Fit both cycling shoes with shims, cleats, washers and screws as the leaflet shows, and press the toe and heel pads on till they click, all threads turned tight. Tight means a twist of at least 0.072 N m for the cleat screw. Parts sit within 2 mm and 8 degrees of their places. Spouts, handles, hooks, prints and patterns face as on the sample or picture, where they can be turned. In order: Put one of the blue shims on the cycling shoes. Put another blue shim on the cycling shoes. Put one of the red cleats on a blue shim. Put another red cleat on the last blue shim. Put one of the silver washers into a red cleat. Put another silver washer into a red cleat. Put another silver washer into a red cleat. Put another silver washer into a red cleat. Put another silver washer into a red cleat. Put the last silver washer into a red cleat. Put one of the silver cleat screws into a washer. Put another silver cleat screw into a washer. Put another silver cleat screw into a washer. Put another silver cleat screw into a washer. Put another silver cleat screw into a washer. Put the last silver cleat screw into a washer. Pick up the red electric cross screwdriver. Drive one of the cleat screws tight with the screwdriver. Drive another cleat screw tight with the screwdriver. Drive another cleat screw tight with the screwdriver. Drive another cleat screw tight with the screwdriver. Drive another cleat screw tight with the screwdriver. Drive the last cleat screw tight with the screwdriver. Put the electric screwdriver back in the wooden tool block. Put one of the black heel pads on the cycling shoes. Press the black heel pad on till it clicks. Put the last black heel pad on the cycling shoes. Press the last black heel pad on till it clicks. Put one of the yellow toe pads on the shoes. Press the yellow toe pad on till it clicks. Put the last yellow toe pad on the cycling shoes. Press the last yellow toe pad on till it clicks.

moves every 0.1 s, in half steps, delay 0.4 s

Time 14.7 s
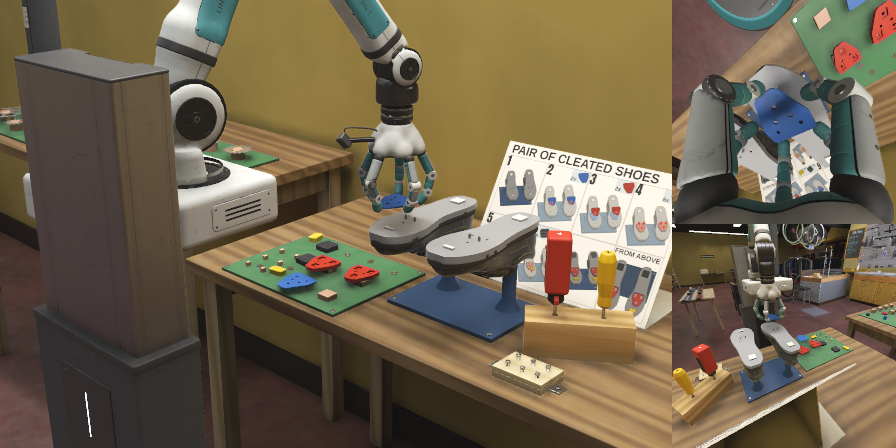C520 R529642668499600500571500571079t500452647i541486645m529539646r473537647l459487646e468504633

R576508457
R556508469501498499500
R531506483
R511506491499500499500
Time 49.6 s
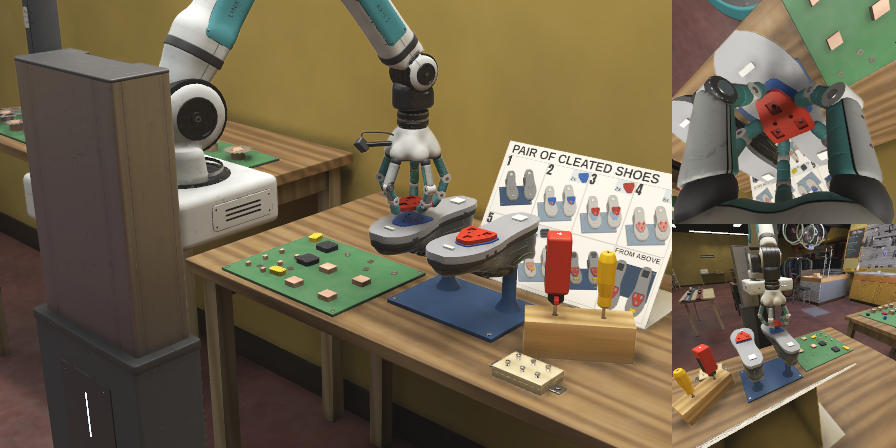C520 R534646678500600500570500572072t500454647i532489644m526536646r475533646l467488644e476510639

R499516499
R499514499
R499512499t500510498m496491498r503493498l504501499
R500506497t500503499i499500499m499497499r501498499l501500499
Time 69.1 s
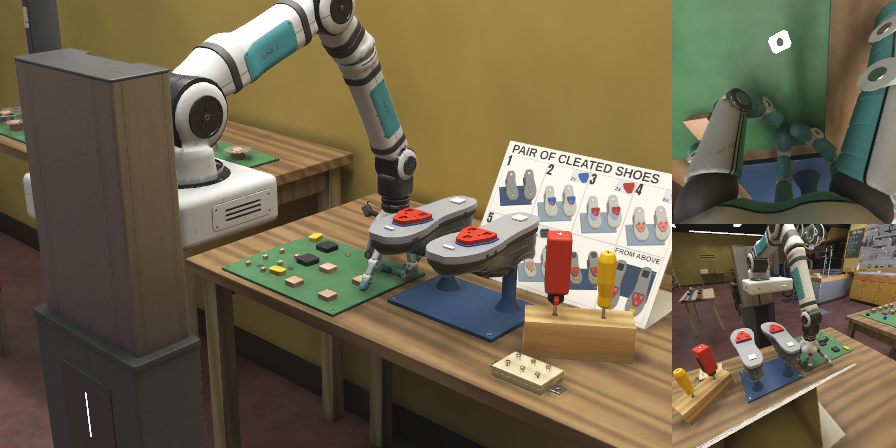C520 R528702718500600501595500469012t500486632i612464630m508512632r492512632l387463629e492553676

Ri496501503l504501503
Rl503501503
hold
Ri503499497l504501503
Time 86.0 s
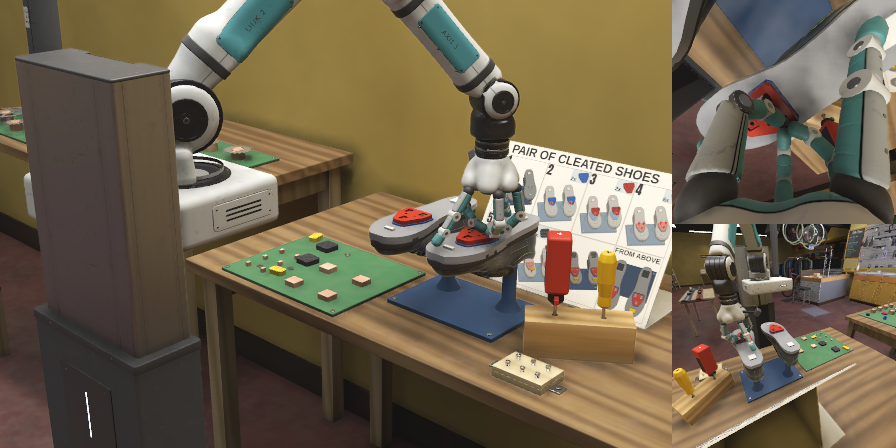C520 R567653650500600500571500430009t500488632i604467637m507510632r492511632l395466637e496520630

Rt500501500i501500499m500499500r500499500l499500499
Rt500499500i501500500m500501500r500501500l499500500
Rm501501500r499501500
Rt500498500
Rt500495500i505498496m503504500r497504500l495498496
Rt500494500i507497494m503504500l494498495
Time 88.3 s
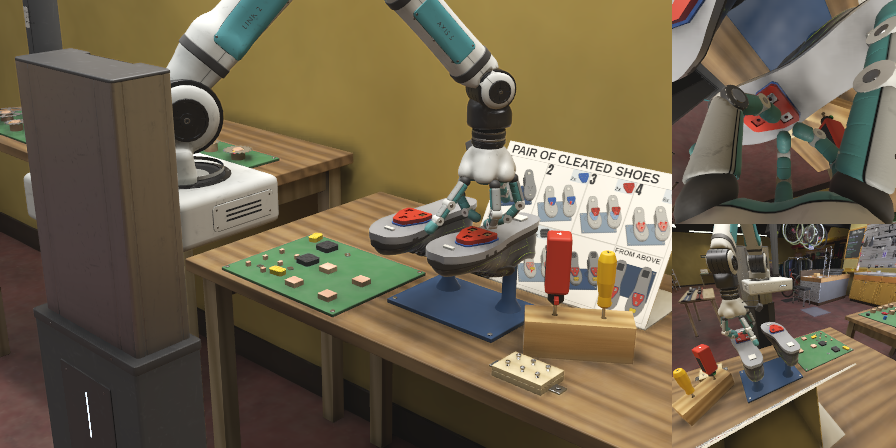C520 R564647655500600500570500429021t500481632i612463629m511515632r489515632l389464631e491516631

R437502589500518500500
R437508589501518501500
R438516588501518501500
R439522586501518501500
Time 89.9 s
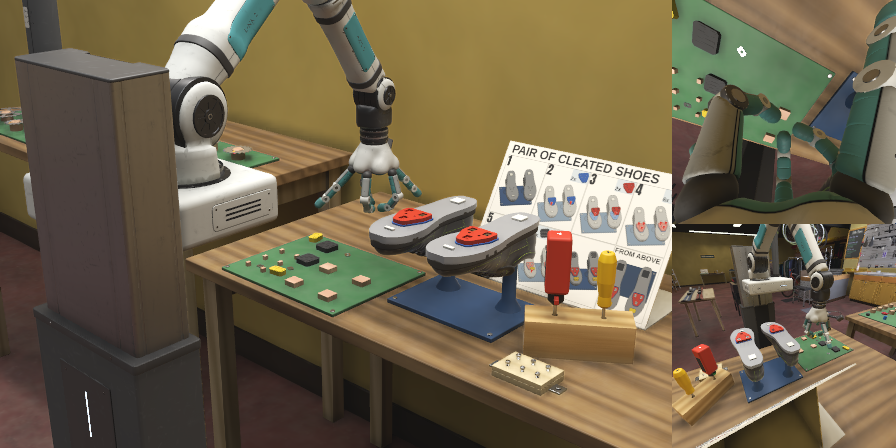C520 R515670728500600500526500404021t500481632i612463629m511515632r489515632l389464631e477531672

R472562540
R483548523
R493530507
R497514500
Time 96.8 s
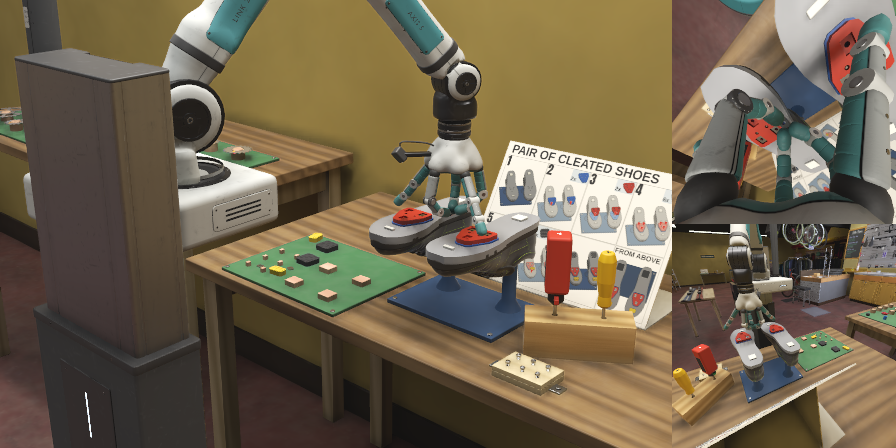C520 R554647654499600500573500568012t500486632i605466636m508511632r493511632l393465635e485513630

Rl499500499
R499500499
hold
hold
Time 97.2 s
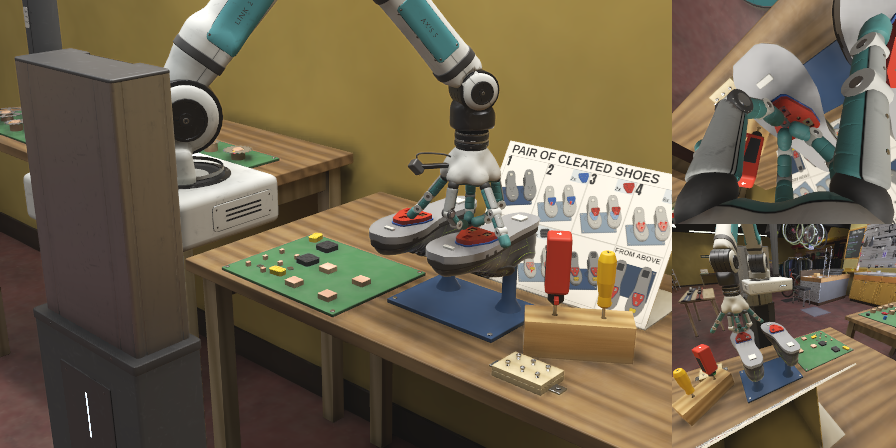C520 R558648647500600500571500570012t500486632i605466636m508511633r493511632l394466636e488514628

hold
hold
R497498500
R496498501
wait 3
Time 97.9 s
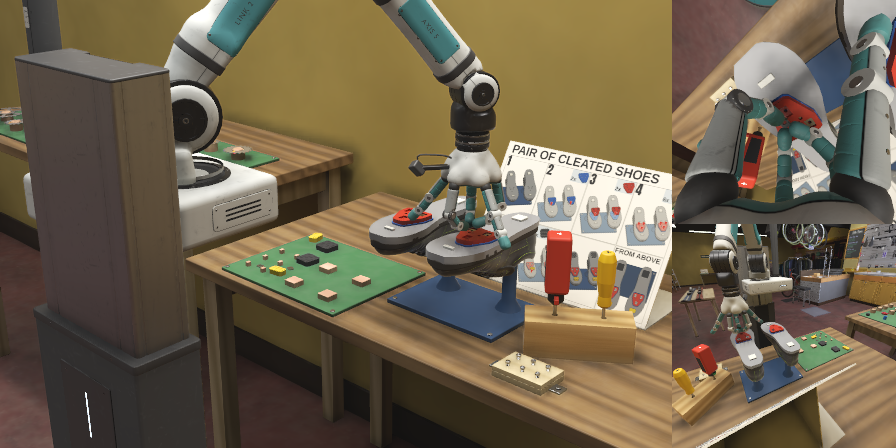C520 R558649647500600499571500570012t500486632i605466636m508511633r493511632l396466637e488514628

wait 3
R499510499
R499522499
R500522500
R501514499
R499506499
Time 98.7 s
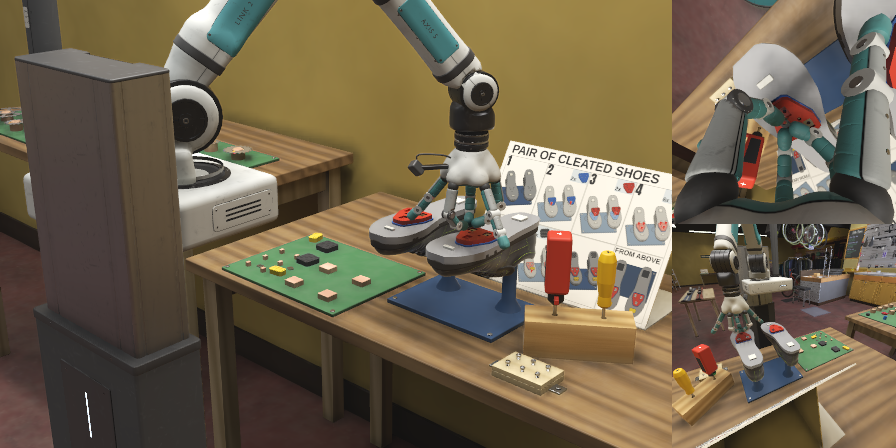C520 R557649647500600499571500570012t500486632i605466636m508511633r493511632l396466637e488514628

hold
hold
Rt500501500i501499499r500499500l498499499
Rt500499500i501500500m500499500r500499500l499500500
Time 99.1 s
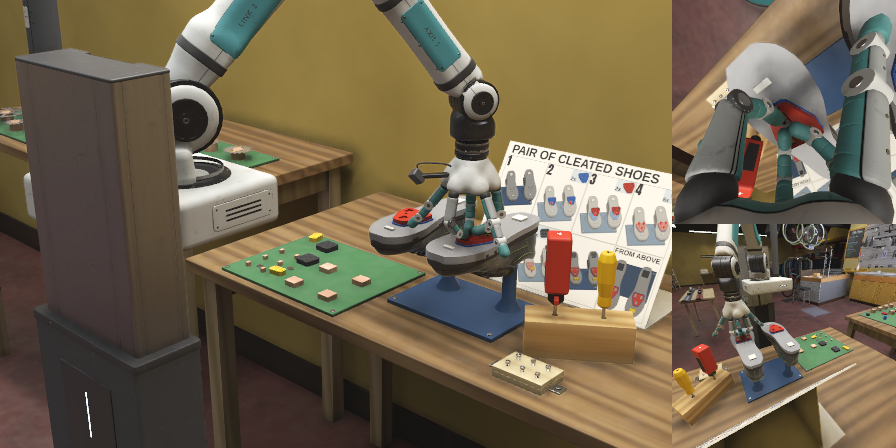C520 R558653647500600499571500570012t500486632i605466636m508511633r493511632l396466637e491516629

Rm500501500r500501500
Rt500499500m501501500r499501500
Rt500497500i503499498m502503500r498503500l498499499
Rt500496500i505498496m503504500r497504500l495498496
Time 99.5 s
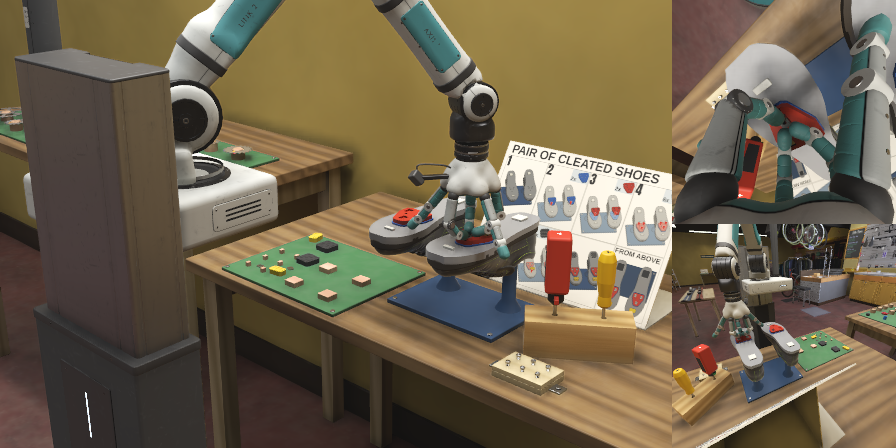C520 R558653647500600499571500570012t500486632i605466636m508511632r493511632l395466637e491516629

Rt500496500i505498495m502503500l494498495
Ri504498496r498502500l494498495
Ri503499497l496498496
hold
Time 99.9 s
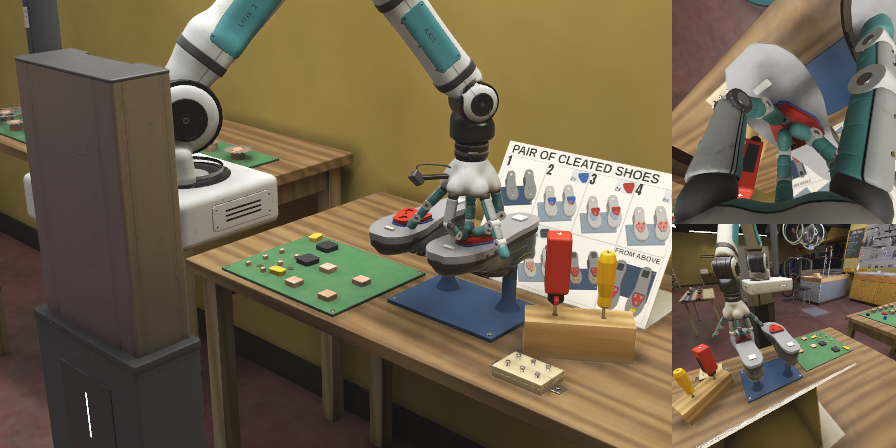C520 R558653647500600499571500570016t500484633i606466635m509513632r491513632l395466636e491516629

Rl498499498
Rl497499497
Ri504499496
Rl498500498
R499494499
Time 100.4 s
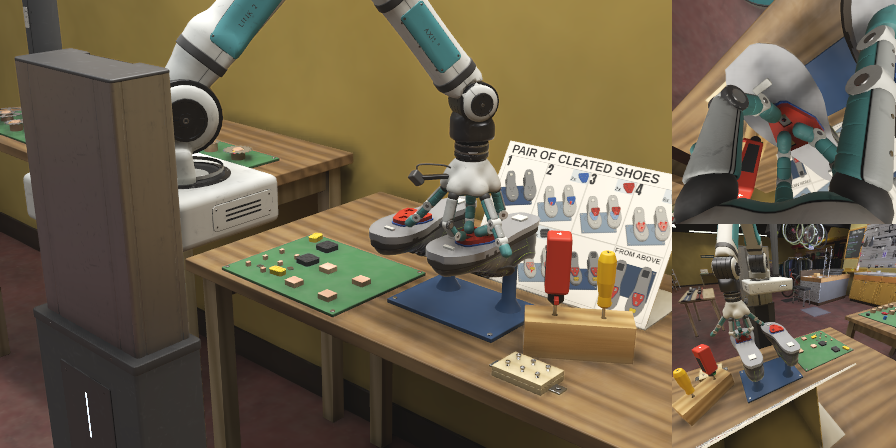C520 R558653647500600499571500570022t500481632i610465632m511515632r489515632l388463630e491516629

R499484499i504498496
R487476501l497499497
R459474513
R431478527503498500500i501500499
R408486536501496501500l498499498
R395492540500492500500
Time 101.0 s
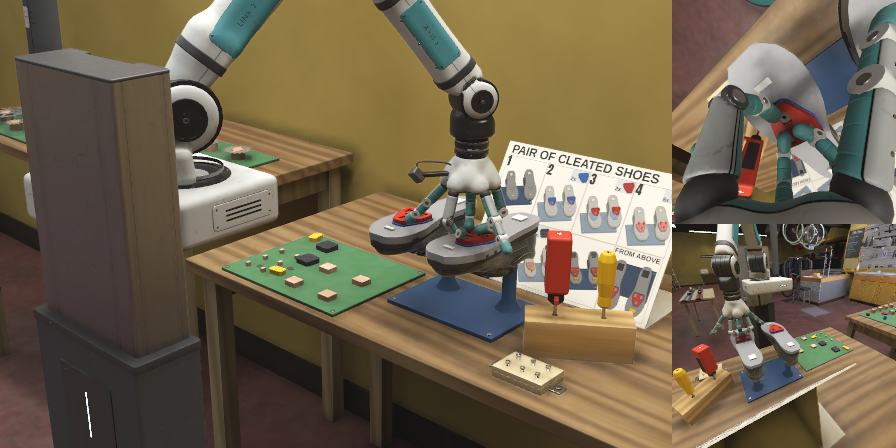C520 R558651647500600499571500570022t500481632i611464631m511515632r489515632l389464631e490515628

R391494541500490500500
R391496541501490501500i502499498
R394500541501488501500
R397506544500488500500
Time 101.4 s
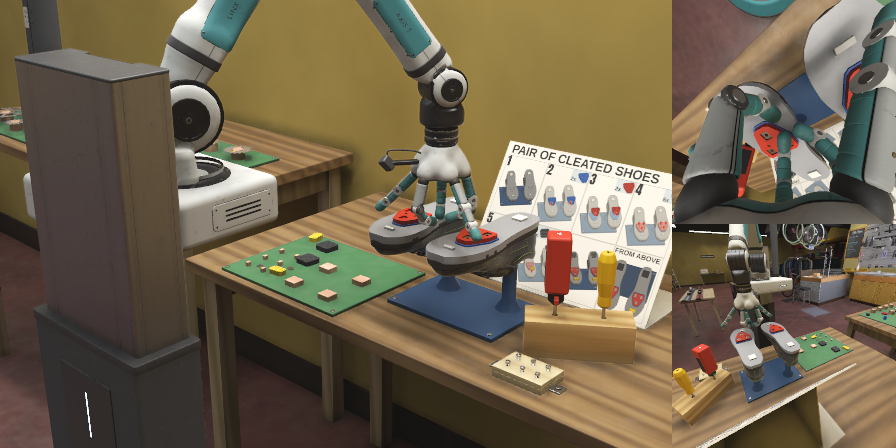C520 R539648655500600500569500572022t500481632i611464631m511515632r489515632l387463629e477508630

R400510550500490503500i501500499
R403514555500490503500
R405520558501488501500
R411526564501488501500
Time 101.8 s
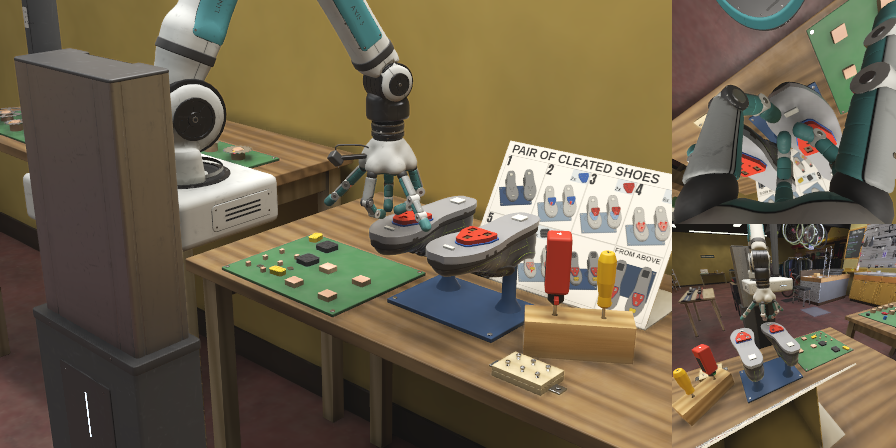C520 R519648663500600500564500577022t500481632i612463630m511515632r489515632l387463629e468504631

R417532567501488501500i502499498
R421536571501488501500
R427540574501488501500
R431544578501488501500i500500499
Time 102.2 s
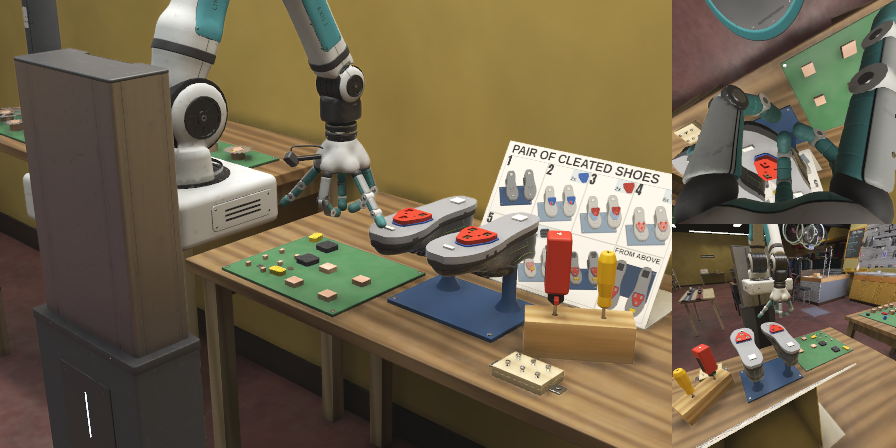C520 R498651675500600499557500582022t500481632i611464631m511515632r489515632l387463629e461503635

R435550579501488501500
R439552581501490501500
R444554579501490501500
R445556581501488501500i500500501
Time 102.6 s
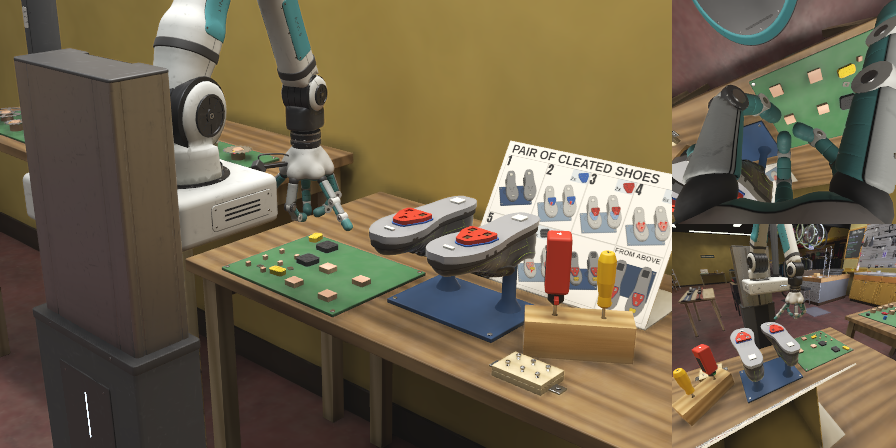C520 R480661693500600499549501587022t500481632i613463629m511515632r489515632l387463629e458508652

R446560579503488500500
R448562578504490501500i500500501
R451566572503492503500
R456566561501494501500
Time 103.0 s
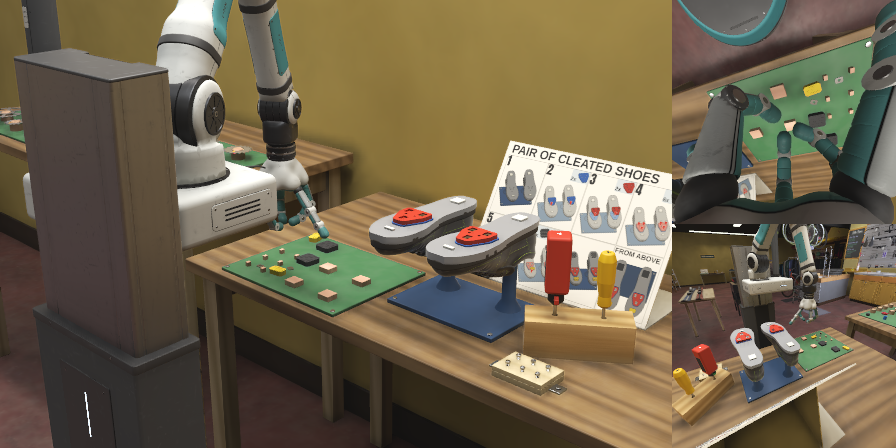C520 R469671708500600499543501590022t500481632i612464629m511515632r489515632l387463629e456515664

R469558543i501500499
R483544526
R493526510
R499512501i502499498
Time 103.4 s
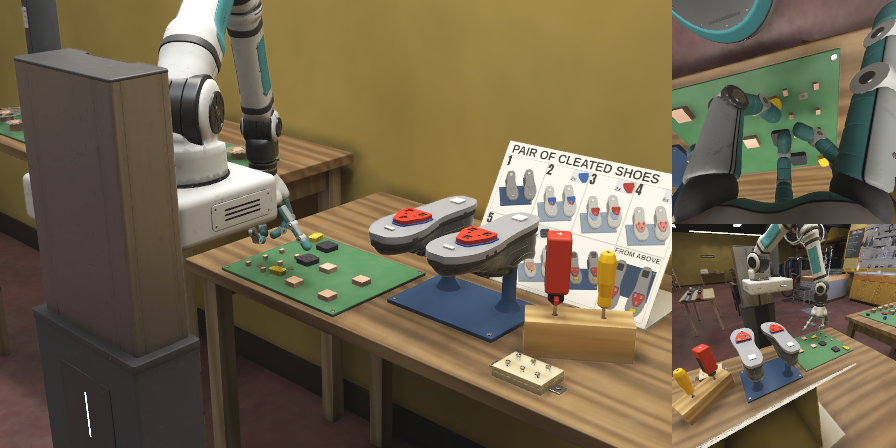C520 R458685725500600499536501593022t500481632i612464630m511515632r489515632l387463629e451528680

hold
hold
R500498497500498500500
hold
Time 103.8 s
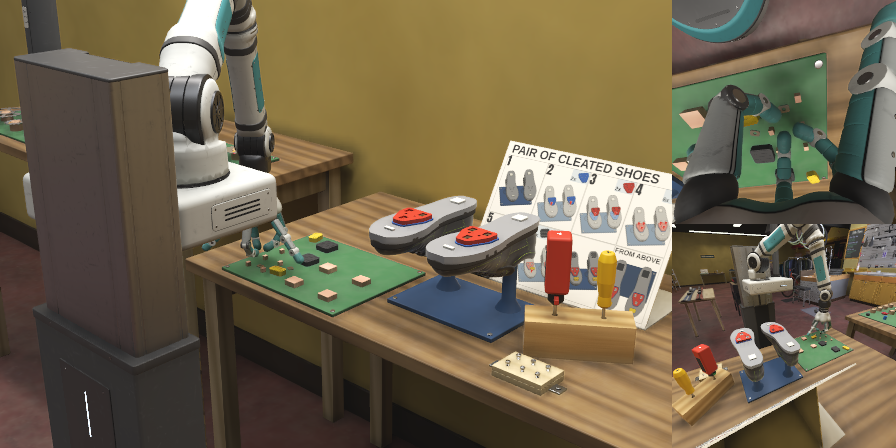C520 R454693730500600500536500593022t500481632i611464631m511515632r489515632l387463629e449538688

hold
hold
hold
R501498496
hold
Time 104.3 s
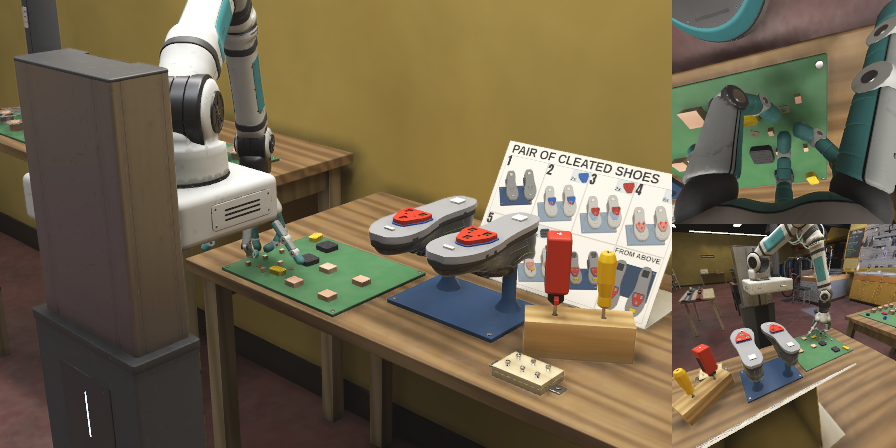C520 R454694730500600500535500594022t500481632i613463629m511515632r489515632l387463629e449538688

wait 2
R500508497
R501520496
R501530496
R501532499
R499526499
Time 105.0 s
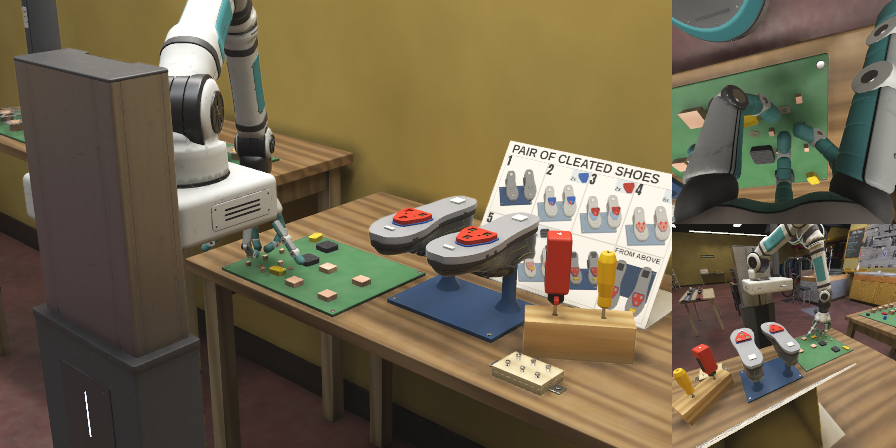C520 R455694730500600500535500594022t500481632i613463629m511515632r489515632l387463629e449538688

R499518499
R500508497
Rt500501501m499499501r501499501
Rt500504501m498497501r502497501
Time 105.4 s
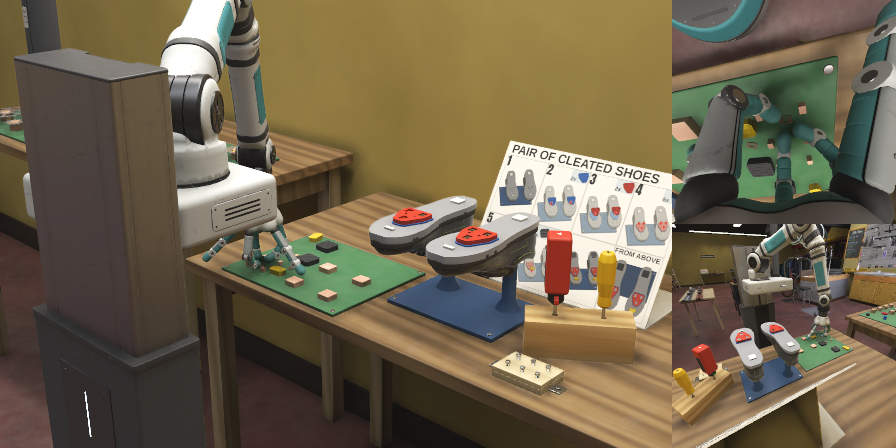C520 R455701729500600500535501594022t500481632i613463629m511515632r489515632l387463629e449543691

hold
Rt500504501m497497501r502497501
Rt500504501m497497501r502497501
Rt500504501m497497501r502497501
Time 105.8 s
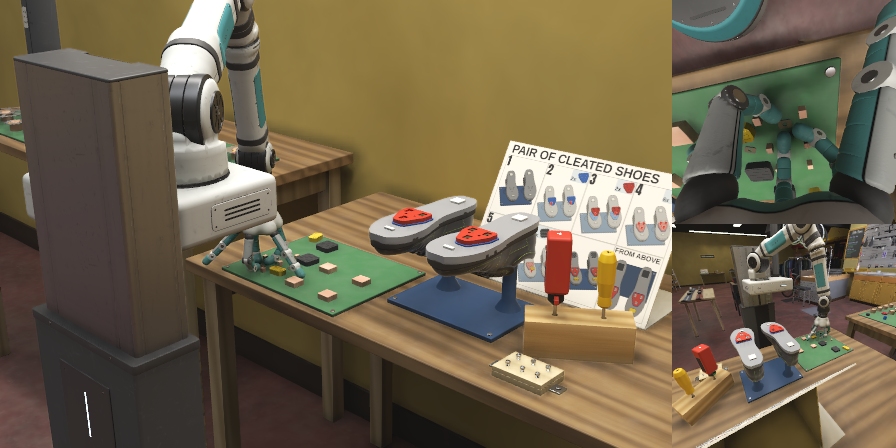C520 R455702730500600500535500594018t500483632i613463629m510514632r490514632l387463629e449544692

Rt500501500i499500501m500499500r500499500l501500501
Rt500501499i497501503r501499499l503501503
Ri496501504l504501504
hold
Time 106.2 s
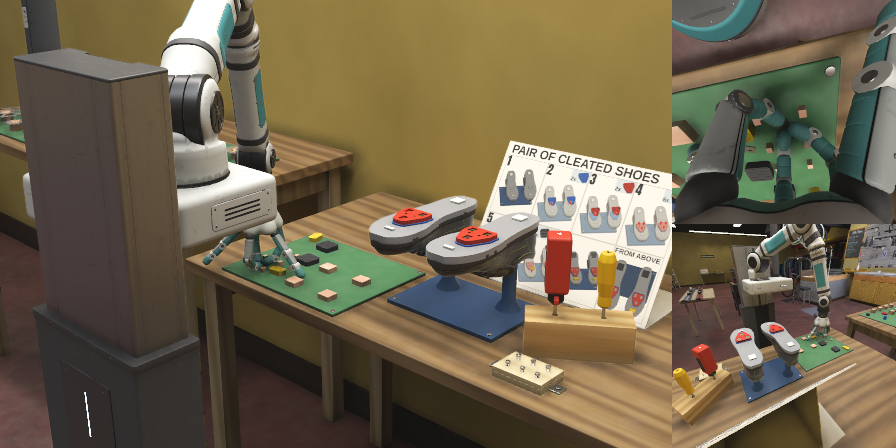C520 R455701730500600500535500594010t500488633i613463629m507510633r492511633l387463629e449544691

Ri497501502l503501503
hold
Ri498501502
Ri496502503
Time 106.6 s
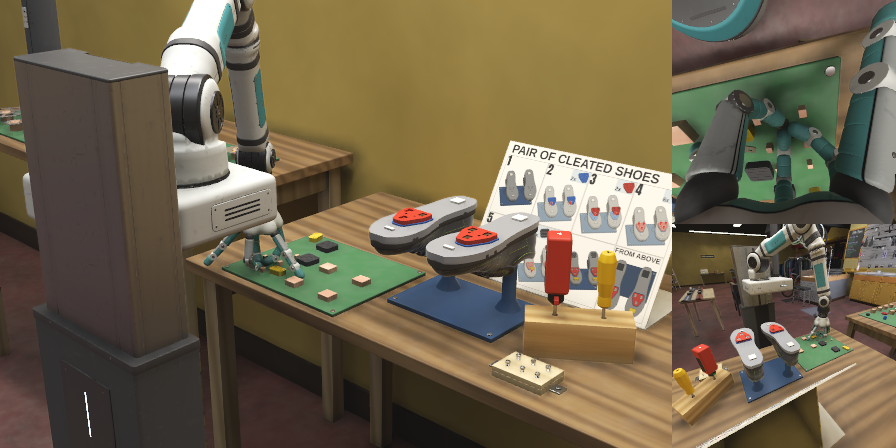C520 R455702730500600500535500594010t500487632i608465633m508510632r492511632l390464632e449544692

R499496496
R501484496i498501501
R513460490501504501500i499500501m499499499
R527438482501508501500
R541430473500520500500
R551432469500530500500
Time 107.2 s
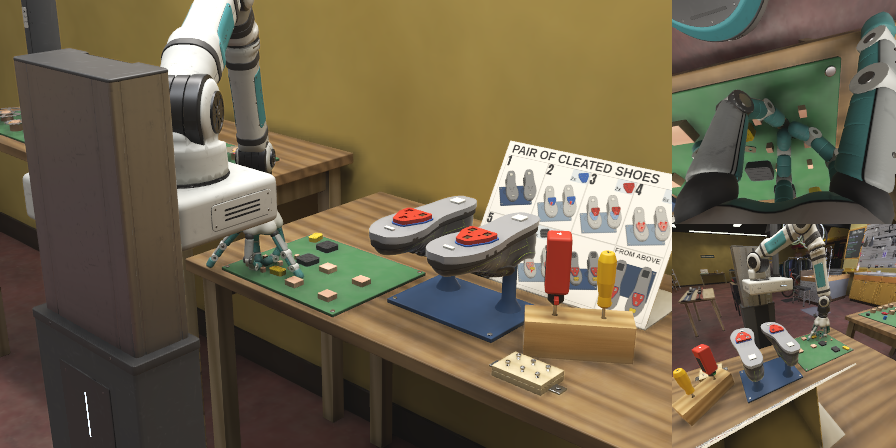C520 R455701729500600499535501594010t500487632i604467636m508510632r492511632l392465634e449543691

R554440466500536500500m499500500
R554446466499538499500
R554450466499538499500
R555452467500538500500r500498499
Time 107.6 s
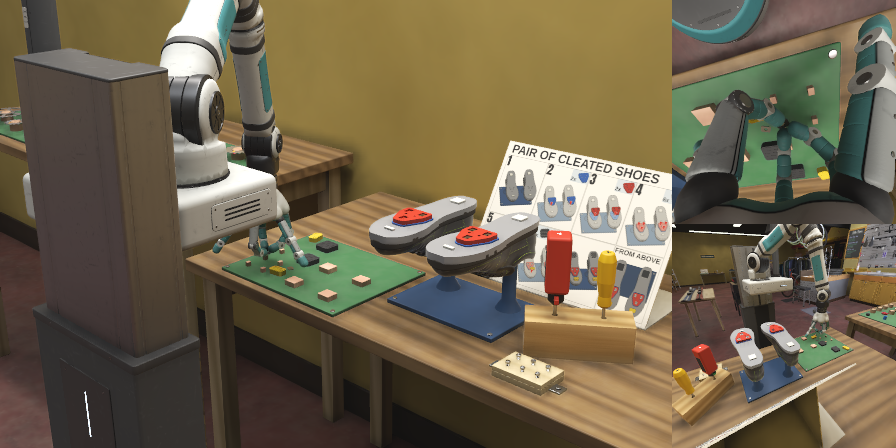C520 R461689725499600500545500589010t500487632i604466637m508510632r492511632l393465634e454532683

R556454466500538500500
R555454464499538499500
R556454466499538499500r501498499
R555454464500538500500
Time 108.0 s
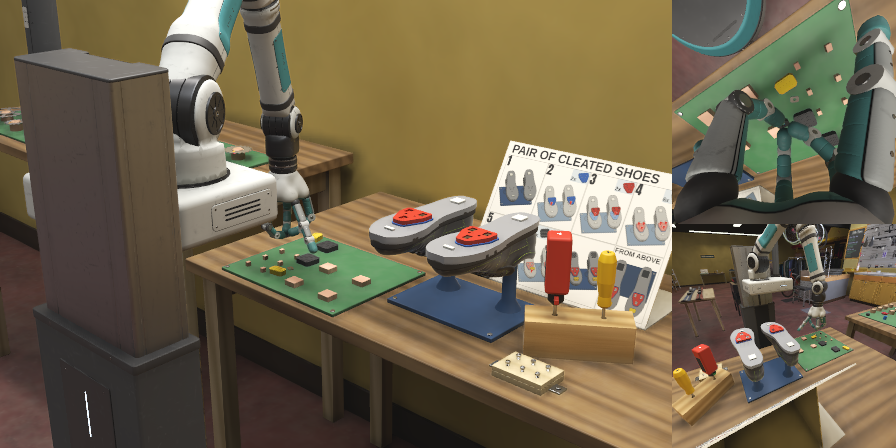C520 R471679720500600500565500576010t500487632i604466637m507510632r492511632l393465634e458525675

R556456466500538500500
R558456464500538500500
R558458464500538500500
R558458464499538499500
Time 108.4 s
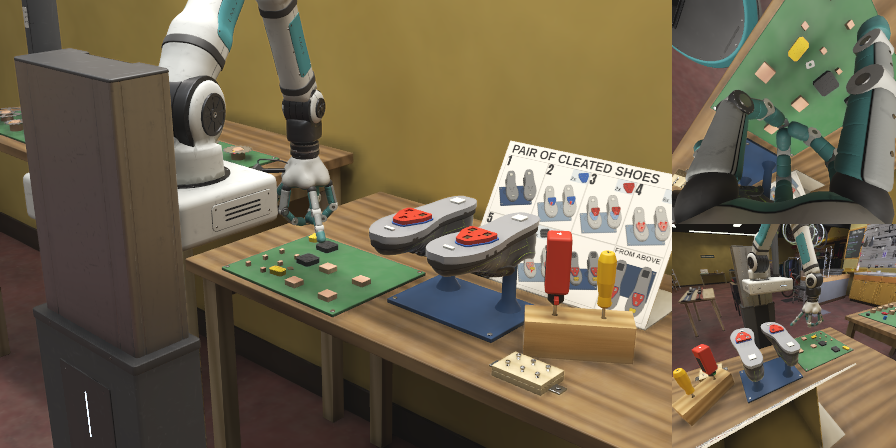C520 R485668712500600500586500552010t500487632i604466637m507510632r492511633l393465634e463517664

R559458463499538499500
R559460463500538500500
R559462463500538500500
R561464462499538499500
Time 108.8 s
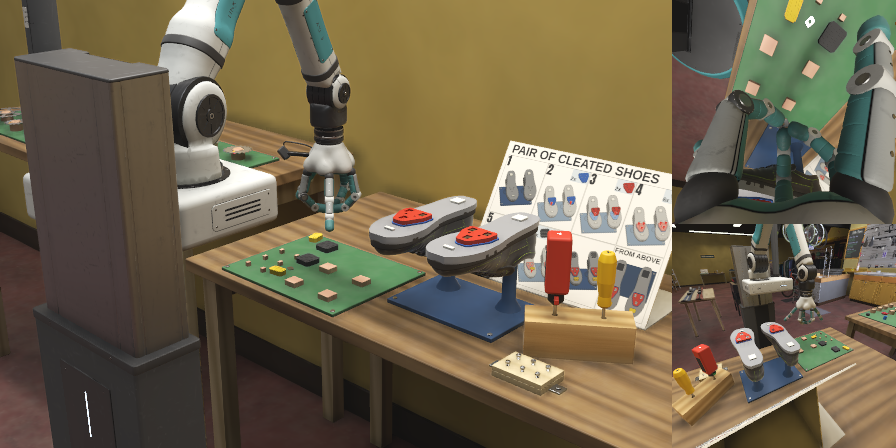C520 R497659705499600501597500525010t500487632i604466637m507510632r492511633l393465634e466512655

R564468462499538499500
R565472460500536500500
R572482456500534500500
R575492453500532500500
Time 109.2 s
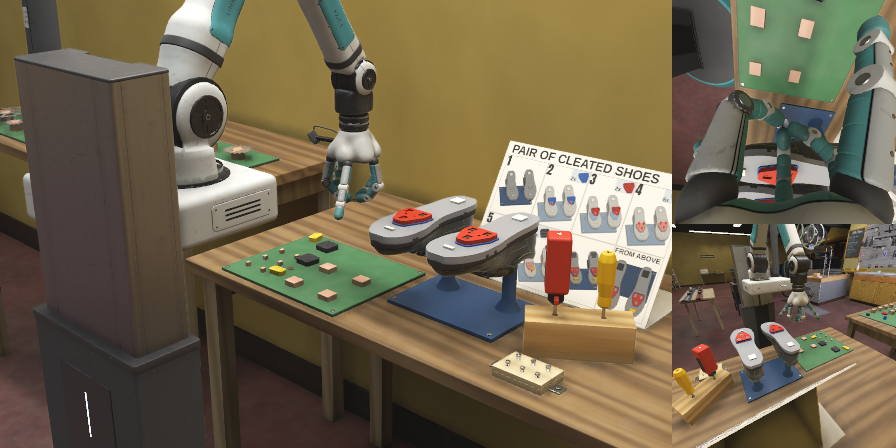C520 R508652698499600501600501501010t500487632i604466637m507510632r492511633l393465634e467510649

R565504460499520499500
R547510470499508499500
R525512483
R510508493
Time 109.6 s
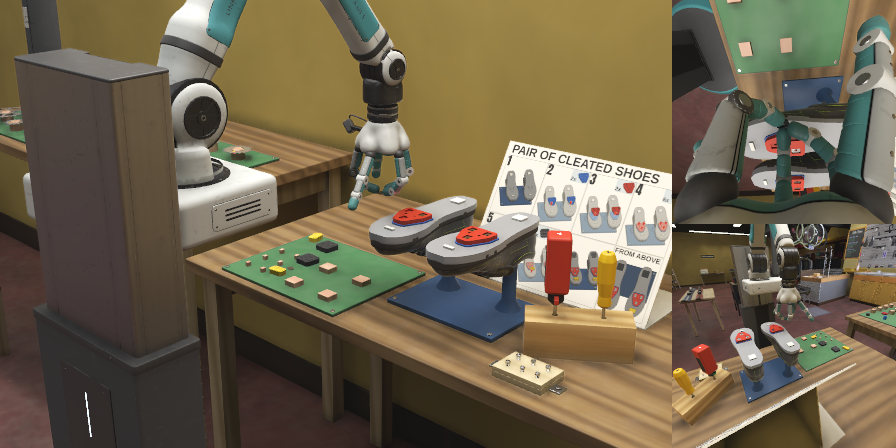C520 R525646688500600500596501471010t500487632i604466637m507510632r492511633l393465634e473509642

R501504496
hold
hold
Rt500502499r502498498
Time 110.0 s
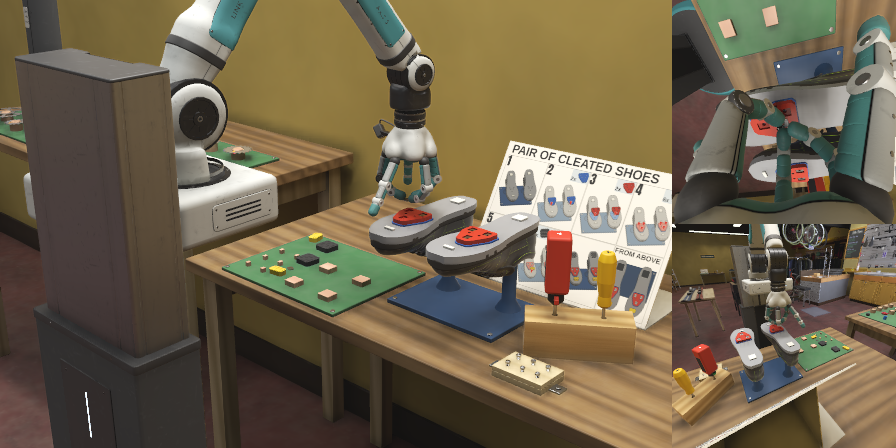C520 R533648683500600500594500465010t500487632i604466637m507510632r492511633l393465634e477511642

hold
hold
hold
hold
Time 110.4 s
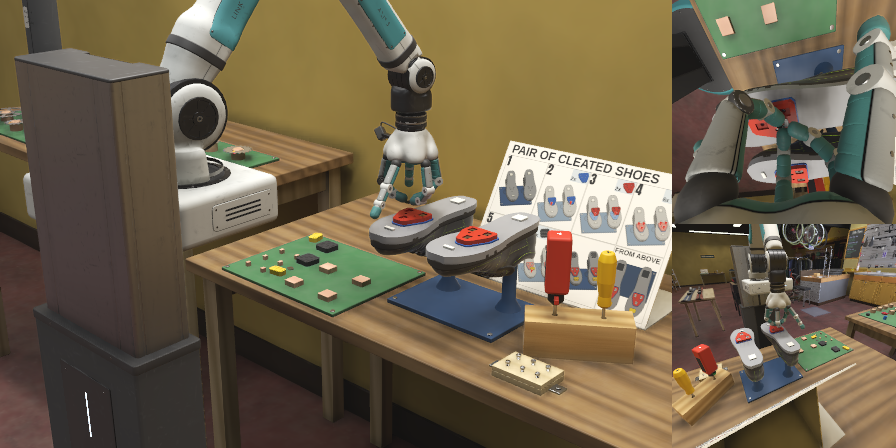C520 R534649683500600500594500465010t500487632i604466637m507510632r492511633l393465634e477511642

R500500500500504500500
R500502500501506499500
R500504500501510499500
R500508500500514500500
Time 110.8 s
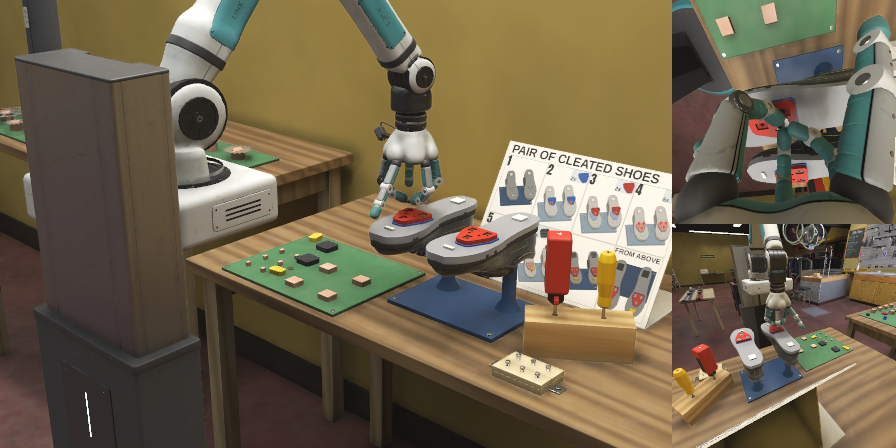C520 R534649683500600500594500465010t500488633i604466637m507510632r492511632l393465634e477511642

R501512499500514500500
R501516499500510500500
R500514497500506500500
R499508499
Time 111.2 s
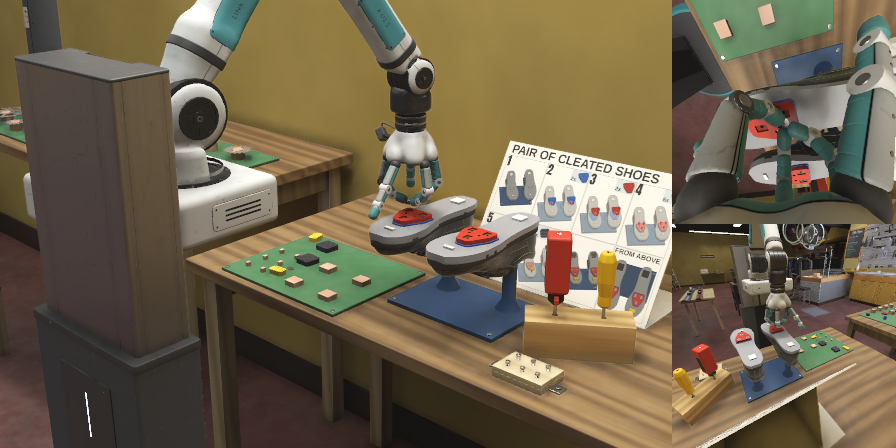C520 R534650683500600500591500459010t500488633i604466637m507510632r492511632l393465634e478512643

R499502499
hold
hold
R499498496501510501500
